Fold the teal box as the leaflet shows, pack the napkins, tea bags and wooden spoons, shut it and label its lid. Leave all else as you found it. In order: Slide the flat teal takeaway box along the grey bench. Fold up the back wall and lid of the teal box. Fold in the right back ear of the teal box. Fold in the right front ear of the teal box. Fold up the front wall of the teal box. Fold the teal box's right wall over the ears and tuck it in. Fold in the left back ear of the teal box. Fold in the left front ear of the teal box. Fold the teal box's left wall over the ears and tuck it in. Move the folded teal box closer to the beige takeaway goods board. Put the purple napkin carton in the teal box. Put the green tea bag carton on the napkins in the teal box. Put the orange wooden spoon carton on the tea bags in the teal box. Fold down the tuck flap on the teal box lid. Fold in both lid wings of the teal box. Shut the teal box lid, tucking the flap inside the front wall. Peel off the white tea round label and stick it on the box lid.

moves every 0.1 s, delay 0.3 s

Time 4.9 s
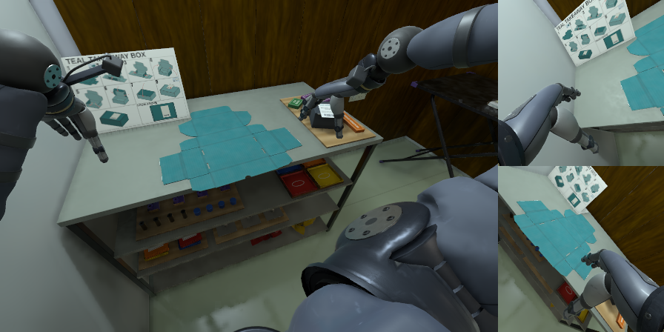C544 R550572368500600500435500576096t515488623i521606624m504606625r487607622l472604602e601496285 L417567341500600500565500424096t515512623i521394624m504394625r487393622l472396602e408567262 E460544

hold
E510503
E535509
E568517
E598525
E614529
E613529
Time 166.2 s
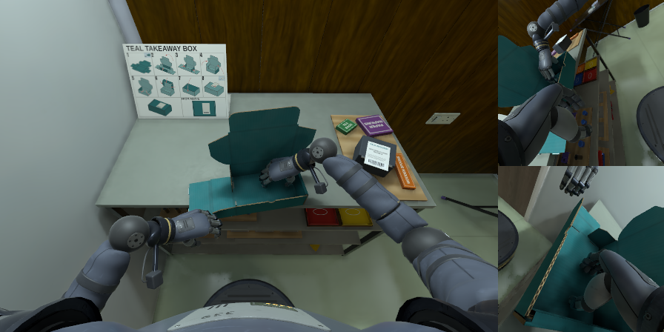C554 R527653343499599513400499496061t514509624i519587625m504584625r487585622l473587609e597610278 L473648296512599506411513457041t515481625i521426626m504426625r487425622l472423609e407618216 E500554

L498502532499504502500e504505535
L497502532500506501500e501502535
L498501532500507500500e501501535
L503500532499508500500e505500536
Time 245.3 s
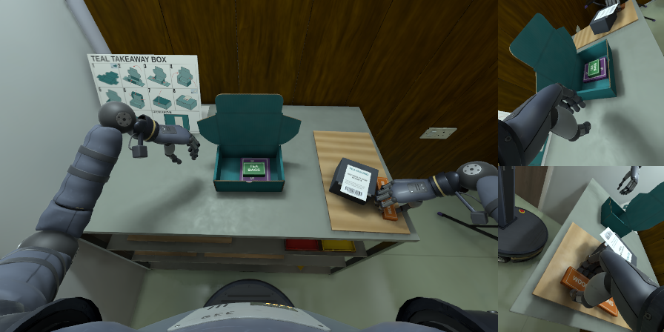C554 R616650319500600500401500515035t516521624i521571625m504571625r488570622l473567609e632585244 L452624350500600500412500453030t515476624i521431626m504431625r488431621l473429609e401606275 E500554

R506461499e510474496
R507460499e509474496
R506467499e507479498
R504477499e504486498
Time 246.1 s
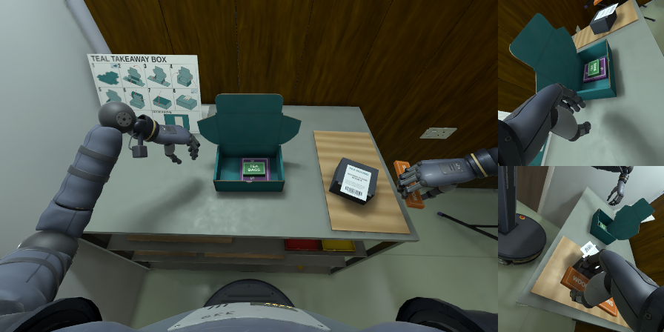C554 R620625319500600500401500515035t516521624i521571625m504571626r488570622l473567609e638569242 L452624350500600500412500453030t515476624i521431626m504431625r488431621l473429609e401606275 E500554

R498500500
R492500503500504500500
R484500506500508500500
R474499509500512500500
R465499513500516500500
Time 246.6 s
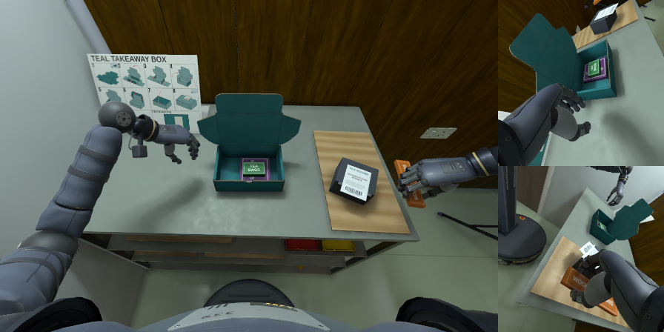C554 R619625319500600500401500515035t516521624i521571625m504571626r488571622l473567609e639568242 L452623350500600500412500453030t515476624i521431626m504431625r488431621l473429609e401606275 E500554

R462499514500519500500
R462500514500519500500
R463500514501519500500
R463499514501519500500
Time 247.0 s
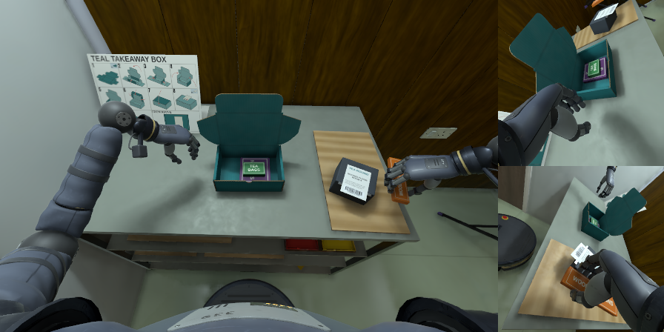C554 R608625323500600499405500532035t515521624i521571625m504571626r488571622l473567609e638569241 L452623350500600500412500453030t515476624i521431626m504431625r488431621l473429609e401606275 E500554

R463499513500519500500
R463500514500519500500
R463500514501519500500
R464499513501520501500
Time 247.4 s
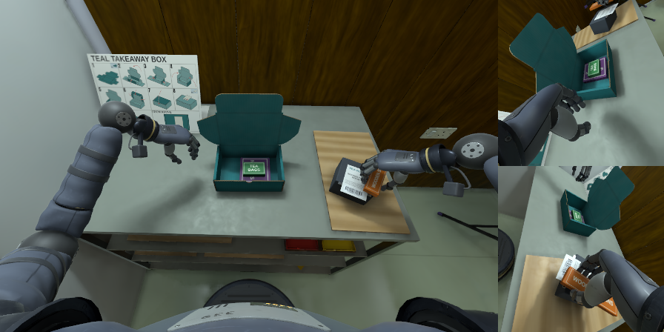C554 R592625329500600499418501558035t515521624i521571625m504571626r488571622l473567609e638571243 L452624350500600500412500453030t515476624i521431626m504431625r488431621l473429609e401606275 E500554

R464499513500520501500
R464500513500519500500
R464500514500519499500
R464499514500519500500
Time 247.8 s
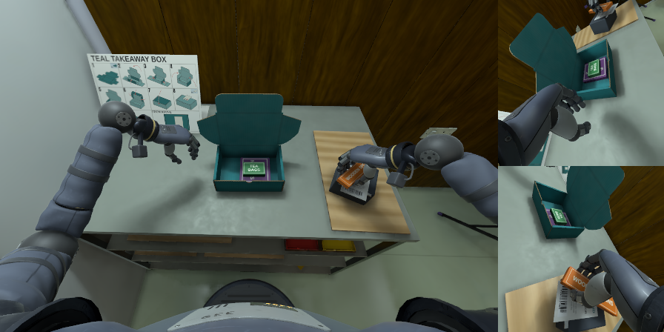C554 R576625335500600500439500579035t515521624i521570625m504571626r488571622l473567609e633582249 L452624350500600500412500453030t515476624i521431626m504431625r488431621l473429609e401606275 E500554

R463499514501519500500
R462500514500519500500
R458499514500519500500
R454500515500518499500
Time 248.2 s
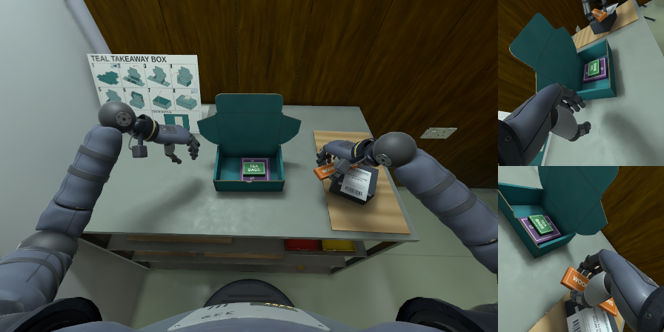C554 R558625341500600499467500594035t515521624i521570625m504571626r488571622l473567609e617600264 L452624350500600500412500453030t515476624i521431626m504431625r488431621l473429609e401606275 E500554

R452500514501513499500
R451501512501508500500
R452502511500505500500
R452502510
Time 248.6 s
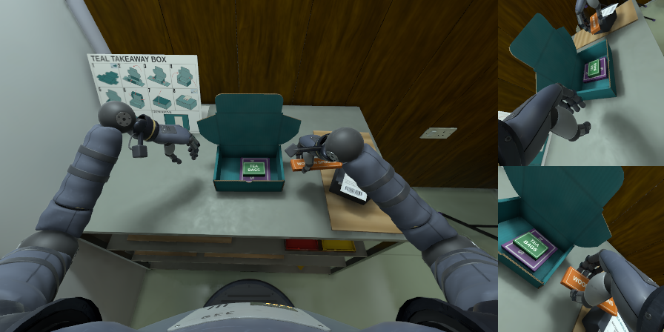C554 R541625347500600499492501600035t515521624i521570625m504571626r488571622l473567609e601608276 L452623350500600500412500453030t515476624i521431626m504431625r488431621l473429609e401606275 E500554

R452502509
R452503509
R452504509
R455507509
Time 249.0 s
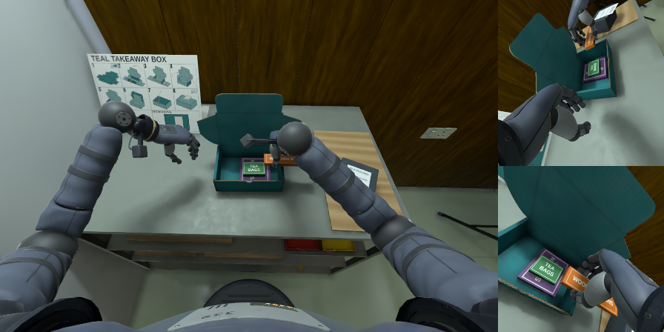C554 R520626352500600499500501600035t515521624i521570625m504571626r488571622l473567609e581611286 L452623350500600500412500453030t515476624i521431626m504431625r488431621l473429609e401606275 E500554

R468518507
R483527506e490502497
R494528503e499504495
R499522501
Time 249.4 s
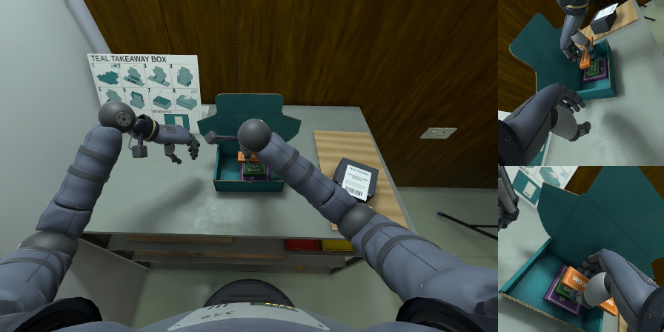C554 R499628356500600499500501600035t515521624i521570625m504571626r488571622l473567609e563610292 L452624350500600500412500453030t515476624i521431626m504431625r488431621l473429609e401606275 E500554

R501518500
R500515499t499511498i499494499m501496499
R500509499t500504500i500498500m500499500r500499500
Rt500499500i500501500m500501500r500501500l500501500
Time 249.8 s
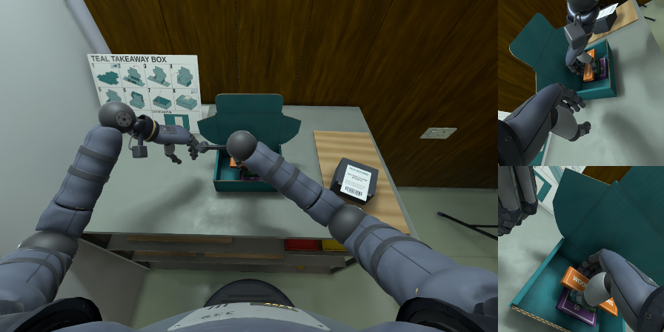C554 R494639358500600499500501600035t515521624i521570625m504571626r488571622l473567609e560612291 L452624350500600500412500453030t515476624i521431626m504431625r488431621l473429609e401606275 E500554

R501500500t500498500i500502500m500502500r500503500l500503500
Rt500497500i500504500m500504500r500504500l500504500
Rt500497500i500504500m500505500r500505500l500505500
Rt500495500i500506500m500506500r500506500l500510500
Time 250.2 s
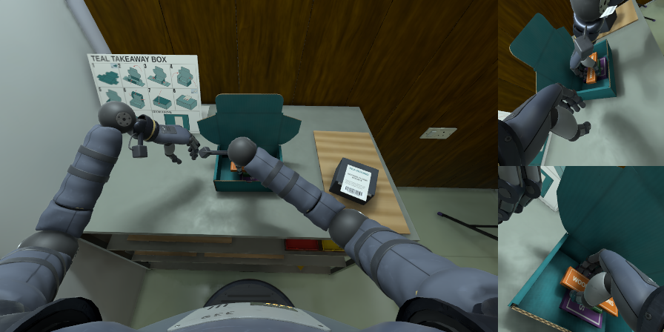C554 R494643358500600500500500600037t516519625i521571626m504571626r488571622l473567609e560613289 L452624350500600500412500453030t515476624i521431626m504431625r488431621l473429609e401606275 E500554

Rt500497500l500509500
Rt500499500l500507500
hold
hold
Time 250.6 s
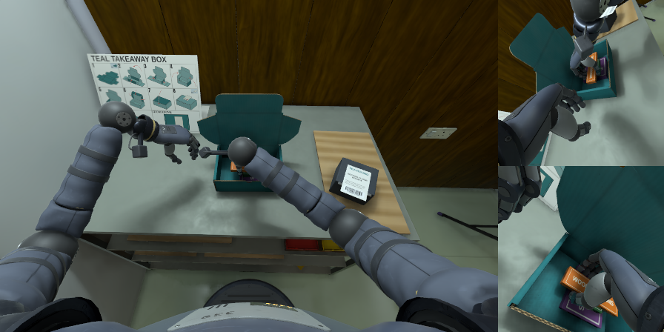C554 R494643358500600500500500600046t515516625i521576626m504577626r488577622l473574609e560613289 L452624350500600500412500453030t515476624i521431626m504431625r488431621l473429609e401606275 E500554

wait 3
R500491499
R500480499
R501468499
R502461498501500500500t500506500i500496500m500495500r500496500l500496500
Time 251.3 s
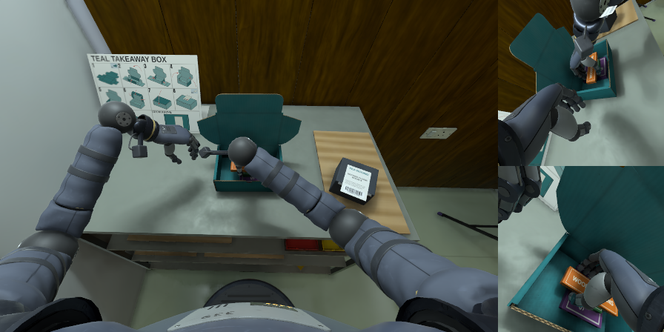C554 R494643358500600500500500600049t515514625i521579625m504579626r488579622l473581609e560613289 L452624350500600500412500453030t515476624i521431626m504431625r488431621l473429609e401606275 E500554

R507457496505500500500i500495500m500494500r500495500
R513454496508500500500t500506500i500495500m500494500r500495500l500496500e513491509 L502500499t500501500i500501500r500501500l500501500
R518453496510500500500t500502500i500499500m500499500r500496500l500496500 L509502498500502500500t500496499i500503499m500502499
R521453496512500500500t500506499i500497499m500498499 L517506496500504500500t500499500i500501500m500501500
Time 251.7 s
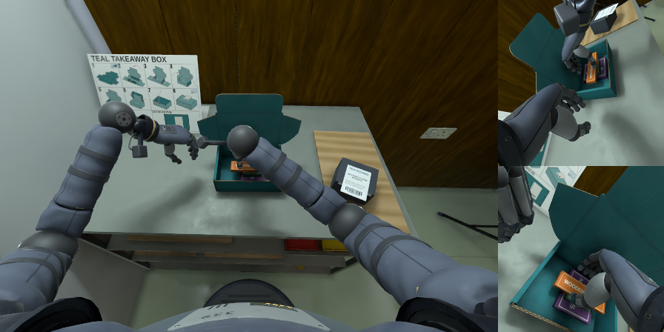C554 R495631357500600500500500600047t515516625i521578626m504578626r488578622l473580609e560610292 L452624350500600500412500453030t515476624i521431626m504431625r488431621l473429609e401606275 E500554

R522454496513500500500t499502500i500497500m500499500 L527509494500507500500t500497500i500502500m500501500
R521453496513500500500t500504499i500497500m500498500 L533511492500508500500t501494499i500503499m500501499
R520453498513500499500t500499500i500499500m500499500 L530509493500507500500t500501501i500499500m500499500e517508504
R519454501512500499500 L522506495500505500500
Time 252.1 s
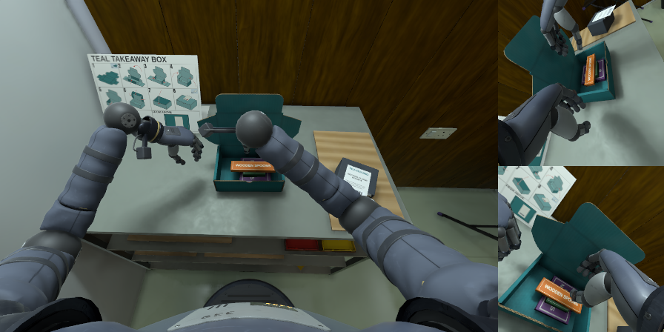C554 R502610356500599516500484599036t516522625i521573625m504573625r488572622l473575609e566607295 L456625349500600500410500455026t515474624i521433625m504432625r488431621l473429610e402607275 E500554

R512459511512500500500e509483513 L511504497500503500500m500499501
R503465524511500500500e504482514
R494475534508500500500e496483514 L499500500
R489485538506500500500
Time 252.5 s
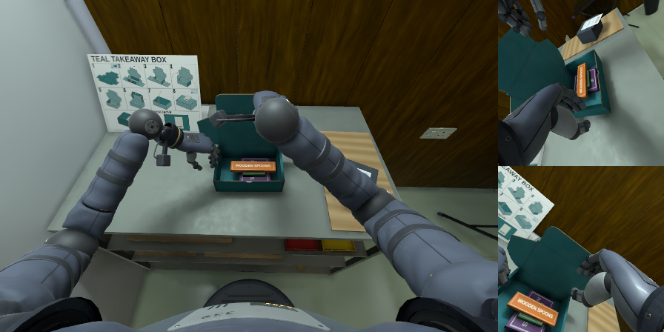C554 R511589356500594535500465594032t515523624i521571625m504571625r488572622l473574609e572602299 L468629346500600500406500465026t515473624i521432625m504432625r488431621l473429610e409610277 E500554

R490492532505500500500
R493495522
R496497511502500500500
hold
